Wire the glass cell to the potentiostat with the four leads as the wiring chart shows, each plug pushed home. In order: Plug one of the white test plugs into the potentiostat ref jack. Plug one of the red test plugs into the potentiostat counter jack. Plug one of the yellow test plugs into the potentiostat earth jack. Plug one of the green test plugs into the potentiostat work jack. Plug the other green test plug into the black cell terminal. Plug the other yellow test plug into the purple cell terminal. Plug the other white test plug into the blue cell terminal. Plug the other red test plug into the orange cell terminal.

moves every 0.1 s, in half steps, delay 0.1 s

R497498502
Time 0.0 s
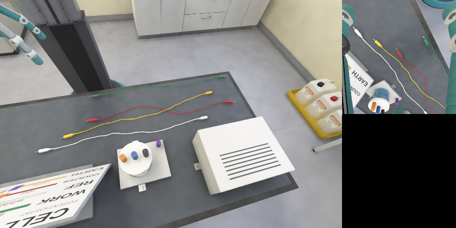C559 R400574340500600500595500532158t500410647i585472647m553573647r447573647l415472647e369455418

R499490503497508495500t500504500i496501500m498497500r502497500l504501500
R503476505494520490500t500507500i493502500m496494500r504494500l507502500
R513474509497534483500t500510500i491503500m494492500r506492500l509503500
R524484508503548479500t500510500i490503500m494492500r506492500l510503500
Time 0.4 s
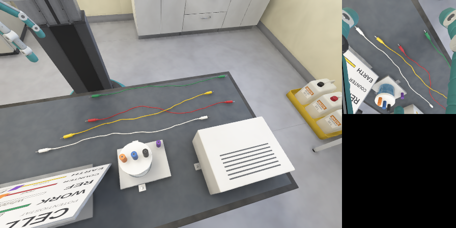C559 R403571340507600497598494517149t500417647i578474647m549567647r451567647l422474647e367453422

R539506506515554479500t500509500i490503500m494492500r506492500l510503500
R555530508528552480500t500506500i490504500m494491500r506491500l510504500
R562550508537544484500t500505500i490504500m494491500r506491500l510504500
R565562509538536486500t500505500i490504500m494491500r506491500l510504500
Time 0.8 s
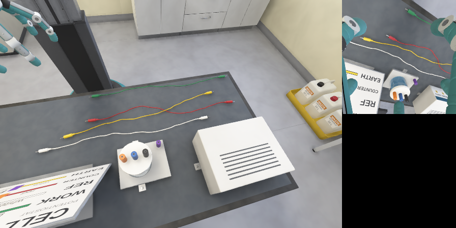C559 R414577343521597510595482476126t500427647i566479647m541556647r459556647l434479647e371457413

R566570511535530488500t500507500i490503500m493491500r507491500l510503500
R567574512530524488500t500507500i489503500m493491500r507491500l511503500
R566572515523520488500t500508500i489503500m493491500r507491500l511503500
R563568515516518488500t500508500i489503500m493491500r507491500l511503500
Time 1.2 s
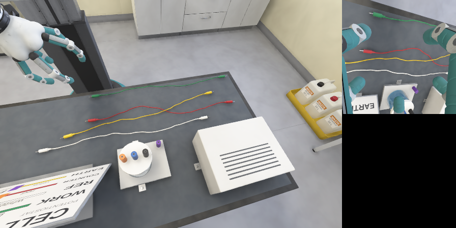C559 R432595346534590528586483451100t500437647i553483647m532545647r467545647l447483647e379467398

R558560513508516490500t500509500i489504500m493491500r507491500l511504500
R551550513503516493500t500509500i489504500m493491500r507491500l511504500
R541538512500512496500t500509500i489504500m493490500r507490500l511504500
R532528510498506497500t500510500i489504500m493490500r507490500l511504500
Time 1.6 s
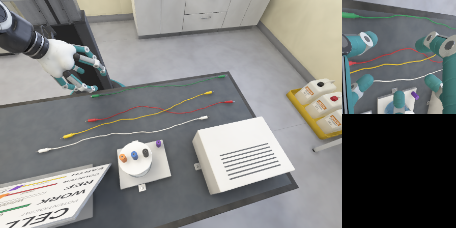C559 R442604348540588527580482443078t500446647i542487647m525536647r474535647l458487647e386474392

R519516507498504497500t500510500i488504500m493490500r507490500l511504500
R507504503t500511500i488504500m493490500r507490500l512504500
Rt500511499i489503499m493490499r507491499l511503499
Rt500511499i494502499m496495499r504495499l506502499
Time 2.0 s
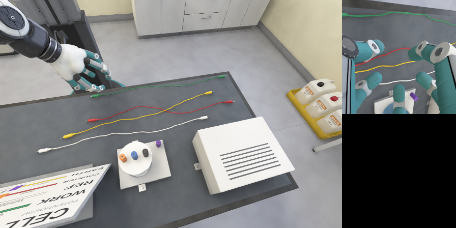C559 R445607349541587526578480441047t500461647i527491647m516523647r484523647l473491647e387475392

Rt500511500i496501500m497496500r503496500l505501500
Rt500511500i498501500m499498500r501498500
R497498502t500503499i493502498m496494498r504494498l507502498
R495496503t500514493i478507488m487482488r513481488l522507488
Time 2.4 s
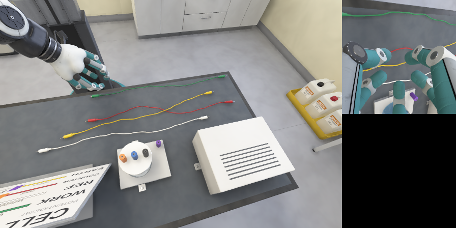C559 R445607349541587526578480441036t500472646i524492646m514520646r486520646l477492647e387475392

Rt500502500i500500501m500501500r499500500l499500500
Rt500502500i498501499m499498499r501498499l502501499
Rt500508497i491503495m494492495r506492495l509503495
Rt500498502i507498503m504506503r496506503l493498503
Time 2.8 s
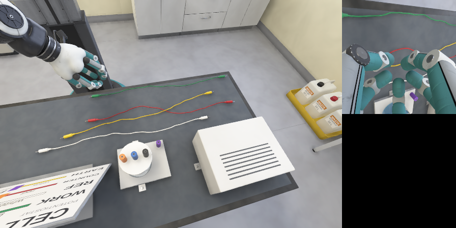C559 R445606349541587526578480441020t500477644i515495643m509512643r491512643l485495643e387474392

Rt500498503i509497504 B500501500
B503507499
Rt500498501 B509518497
B514529495
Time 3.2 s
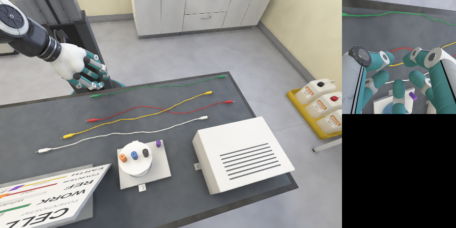C559 R448606348542587525578480441033t500475647i523493646m514520646r486519646l477493646e391475391

B518539494
B522547493
B525553492
B526555492
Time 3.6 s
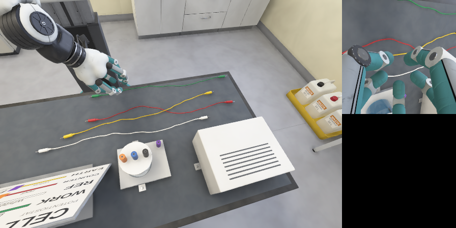C559 R468606344542587525577480439034t500475647i523492647m514520646r485520646l476492647e412475388

R498498501 B526554491
B525552492
B522547493
B518539494
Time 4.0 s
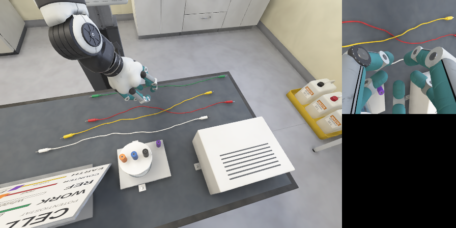C559 R493607337543587523575480437034t500475647i523492647m514520646r485520646l476492647e435474383

B514530495
B509519497
hold
hold
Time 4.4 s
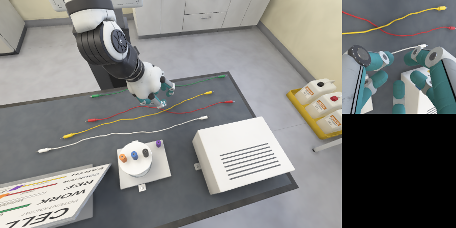C559 R499606335543587523575480437034t500475647i523492647m514520646r485520646l476492647e444474381

hold
hold
hold
hold
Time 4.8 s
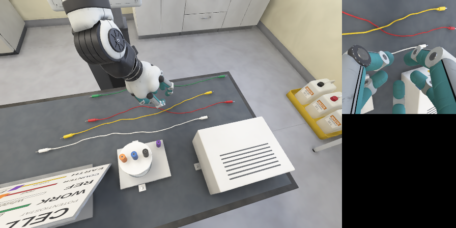C559 R499606335543587523575480437034t500475647i523492647m514520646r485520646l476492647e444475381

hold
hold
R503480505499514498500
R514466508501530494500
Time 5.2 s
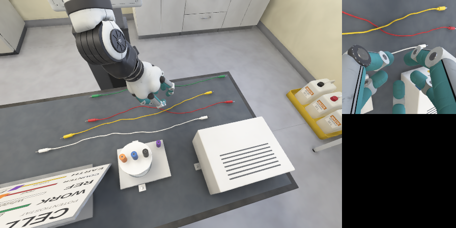C559 R500604335545587520570479431034t500475647i523492647m514520646r485520646l476492647e444473383

R534468509512548493500
R555482508525562491500
R575510507537558491500
R582536507543548490500
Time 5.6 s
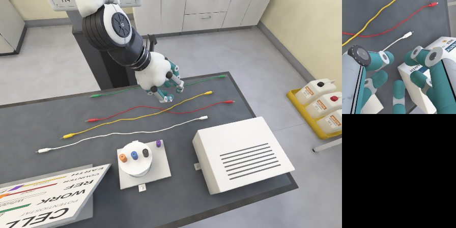C559 R515603337557580516534495406034t500475647i523492647m514520646r485520646l476492647e446472385

R584552509540536489500
R582560510533528489500
R577566511524522490500
R571570512518518491500
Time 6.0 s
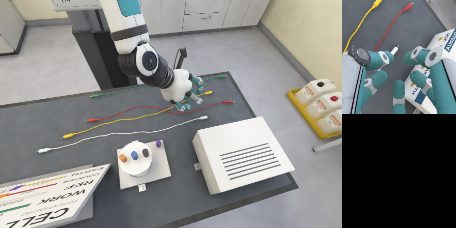C559 R533617339566572522514516402034t500475647i523492647m514520646r485520646l476492647e457487376

R560570510512516493500
R550568509506514494500
R538564507503510498500
R524558504500506500500
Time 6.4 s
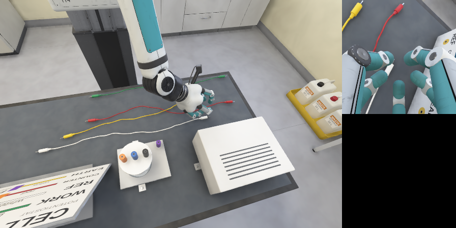C559 R544632341569569520506522403034t500475647i523492647m514520646r485520646l476492647e466501373

R512546504500504500500
R504534502
R498518501500502500500
hold
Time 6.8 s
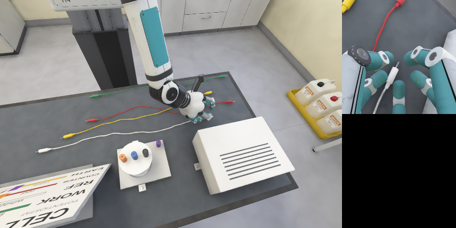C559 R546638341569569519504522403034t500475647i523492647m514520646r485520646l476492647e469508371

hold
hold
R504510495
R507522489
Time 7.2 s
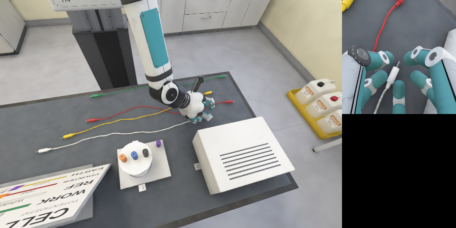C559 R546640340569570518504522403034t500475647i523492647m514520646r485520646l476492647e469509371

R505522492
R501514497
R498508501
R497508502t500502500i498501500m499499500r501499500l502500500
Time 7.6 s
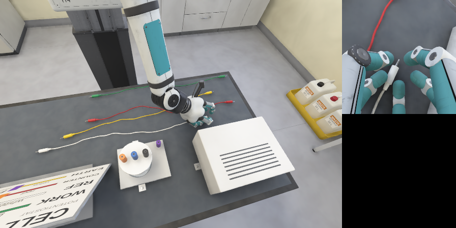C559 R547644339569570519504522403034t500475647i523492647m514520646r485520646l476492647e470513370

R497506502t500505500i495502500m497496500r503496500l505501500
R497504502t500505500
R498504501t500505500i495502500m497496500r502496500l504502500
R498504501t500505500i495502500m497496500r502496500l504502500
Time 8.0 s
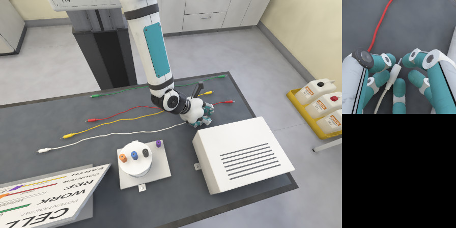C559 R547645339569570518504522403024t500480647i519494647m512517647r489516646l482493646e470514370

R499504503t500505500i495501500m497496500r502496500l504503500
R499504503t500502499i497501498m499498498r500498499l501502499
Rt500505497i492502496m496494496r502493497l506505497
R498502501t500508496i489504494m493490494r504489495l510506495
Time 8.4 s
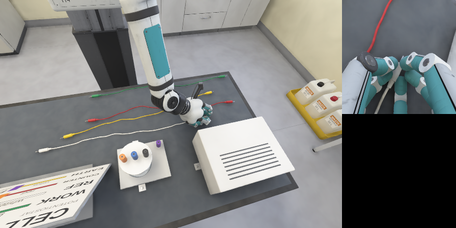C559 R547646339569570518504522403013t500486645i512496645m508511644r493514645l486492645e471515370

Ri489503494r505489494l511507494
Ri492502496
Rt500499501i501500501m501501501r498496499l501504499
Rm501501501
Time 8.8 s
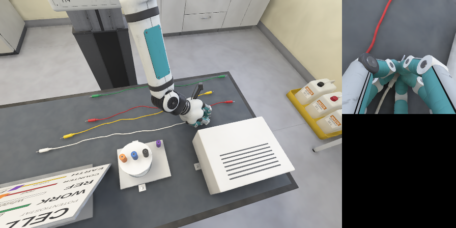C559 R547646339569570518504522403010t500487645i510496644m507509644r495514645l488492645e471515370

R499494503
R498490501t500498501i504499502m501502502r497498501l498503501
R498484501m501502502r496497502l498504501
R498478501l499505501
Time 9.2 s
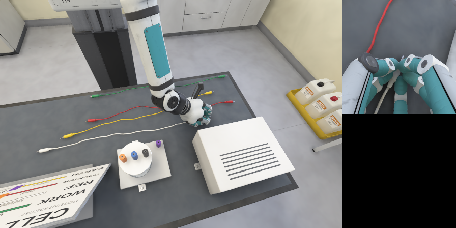C559 R547645339569570518504522403015t500485646i513496646m508511646r492515647l485493647e470514370

R498472501r497496500l500505500
R497470502r499495498l501505499
R497466502r499494498l502505498
R498468501r500493498l503506498
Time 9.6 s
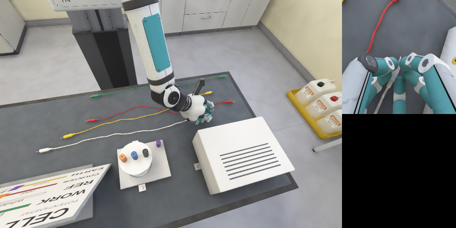C559 R547639339569570518504522403016t500485646i514495646m509512647r490515648l483493648e469509371

R498480501r500493498
Rr500493497l504506497
Rr500492497l504507497
Rr500492496l505507497
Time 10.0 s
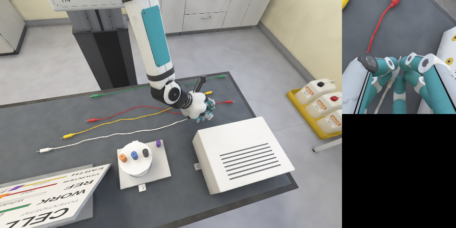C559 R547636339569570518504522403015t500485646i514495646m509512647r491514648l484494648e469507372

hold
R499492503500502500500r500491496l505508497
R510474505501516509500l505508496
R522456510502536518500
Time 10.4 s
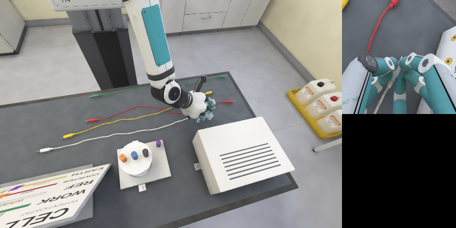C559 R548634339568571515498523403015t500485646i514495646m509512647r491514647l485494648e470504374

R538448516502556522500r499490496l505509496
R553452521501568525500l505509496
R563464525499578522500r499489496
R564478526498578515500
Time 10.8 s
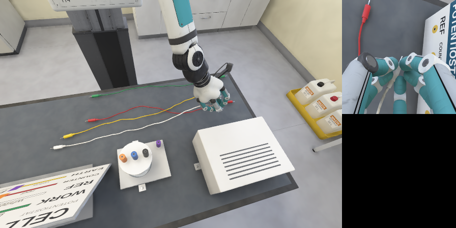C559 R559625342555582484448519417015t500485646i514495646m509512647r492514647l485494647e477492390

R540492522499554510500l505510496
R518498510498526504500r498488496
R510500501496514500500
R510498501496514498500r498488495l506510495
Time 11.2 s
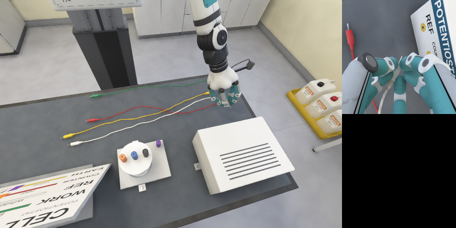C559 R565625344544584469425515435015t500485646i514495646m509512647r492514647l485494647e483492397

R510500505496512498500r498487495l506511495
R509502506494512499500
R509502506496512498500r498487495
R509502506496512498500
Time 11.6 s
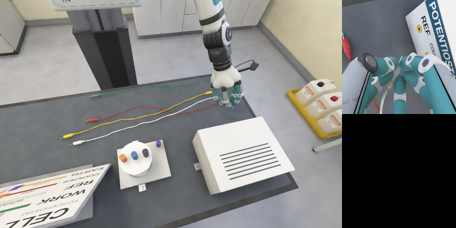C559 R568625345542583463420515441015t500485646i514495646m509512647r492514647l485494647e485494400

R508502505497514499500r498486495l506512495
R508500505497514499500r497486495
R508500505497512499500
R508502505497512499500r497485494
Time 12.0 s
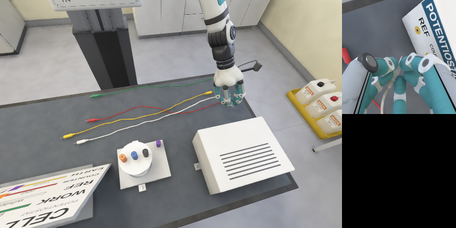C559 R570626346538582458415514449015t500485646i514495646m509512647r492514647l485494647e488496402

R508502505497512499500l506513495
R515510505492522495500
R529522498482540490500r497484494l507513494
R538532493477550486500l507514494
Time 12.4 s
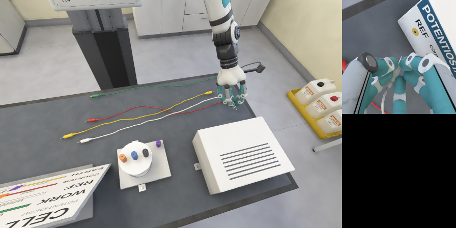C559 R574629345532577445407514466015t500485646i514495646m509512647r492514647l485494647e493503406

R534528486476546484500
R522524479479536485500
R511518476484526486500r497484493
R506512480488516489500r497483493l508515494
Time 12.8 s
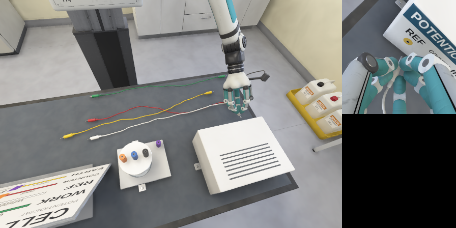C559 R580635340521565427403522491015t500485646i514495646m509512647r491514647l485494647e500519409

R504504491l508515493
R500498500497502499500
Rr497483493
Rl508516493
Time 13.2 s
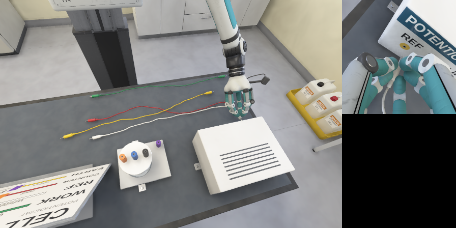C559 R581636339520563425403523493015t500485646i514495646m509512647r492513647l485494647e501522409

Rr497482493
R499498498l508516492
R504498488502504499500r497482492
R508496483503506501500
R505496485503504501500l508517492
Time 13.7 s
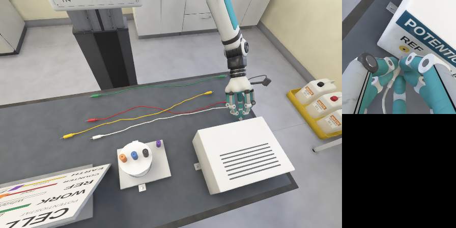C559 R582636337518564425403523496014t500485646i514495646m509512647r492513647l485494647e501525408

R501498490r496481492
R500496493
R499496494l509517492
R499496494l509518492
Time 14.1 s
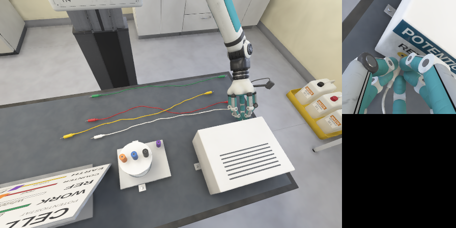C559 R583636335518564425403523497014t500485646i514495646m509512647r492513647l485494647e501526407

hold
R498498497
R498498497l509518491
Rr496480492
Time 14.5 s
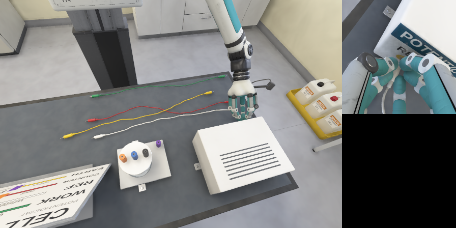C559 R583636334518564425403523497015t500485646i514495646m509512647r492513647l485494647e501527407

Rr496480491l509519491
hold
Rl510519491
R497496499r496479491
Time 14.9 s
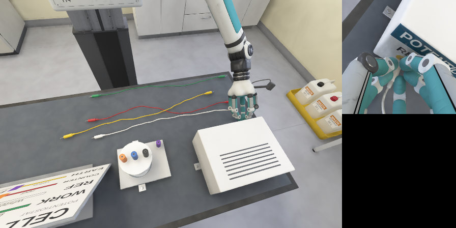C559 R583636334518564425403523497015t500485646i514495646m509512647r491513647l485494647e501527407

R498496497497500499500l510519490
R500496496493500497500
R499496498489500497500l511519490
R497496502486500497500r496478490
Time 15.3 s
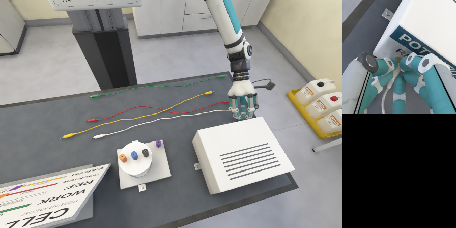C559 R583635333519560422403524495015t500485646i514495646m509512647r491514647l485494647e501528407

R496496505482500494500l511519489
R496496505482500494500
R498498504483500496500l512520489
R498496501485500495500r497477490
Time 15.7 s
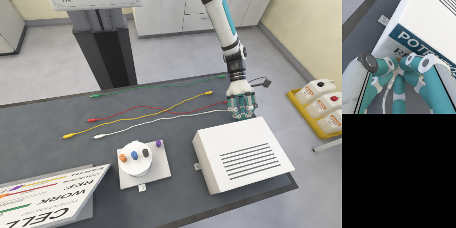C559 R583635333521549415404527492015t500485646i514495646m509512647r490514647l484494647e502531409

R500496496491500496500r497477489l513520488
R501494490
R500496486l514520488
R500496481r498476488
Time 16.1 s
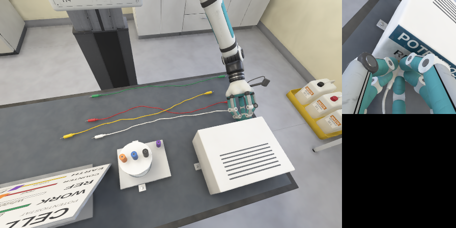C559 R584635333521547415404528491016t500485646i514495646m509512647r490514647l484495647e502533409

R502496480r499475488l514520487
R502496480l515520487
hold
Rr499474487l515520487
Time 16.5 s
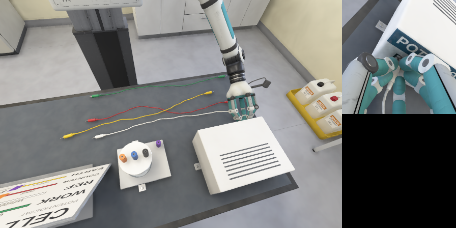C559 R584635331521548415404527492016t500485646i514495646m509512647r490514647l484495647e502533408

Rl516520487
Rr500474487
R500496488497500499500t500498500i502499500m502502500r498476487l514520487
R499496491492500498500t500494500i506498500m504505500r496479488l510519487
R499494494488500496500t500493500i507498500m504506500r495480488l508518487
R498492497486500497500t500495500r495481488l507518487
R498488497486500497500r495481489l508517489
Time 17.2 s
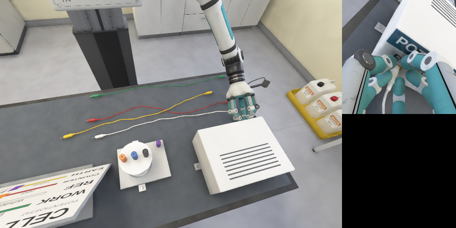C559 R584635331522543413405528490024t500479646i517494645m512516646r488515646l481495646e502535409

R498486497488500496500i504499501
R497484499488500496500i505498502r498481490
R497482499i505498502r500480490l512516490
R499478498l513515490
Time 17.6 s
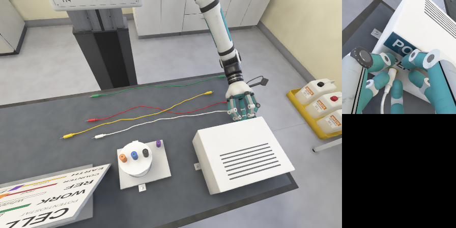C559 R584633331523535409405529487028t500478646i519494645m513518647r484513644l480499644e502536410

R497478499497502499500i505498502r500485493l510513492
R497482499i506498503r502503502l498498502
R497480499500500500500i506498503r502506504l494496504
R497478499t500497500i509497503m502502500r502509503l490495504
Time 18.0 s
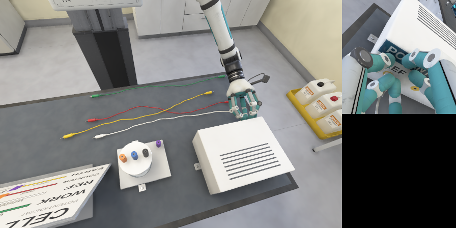C559 R584629331522534409405529488026t500478646i519494645m513518647r486512644l483499643e502533410

R497478502i510496503r500507502l492495503
R497476507i511496503r500505501l496495502
R495472515i504499501
R492470524i497501499r499501500
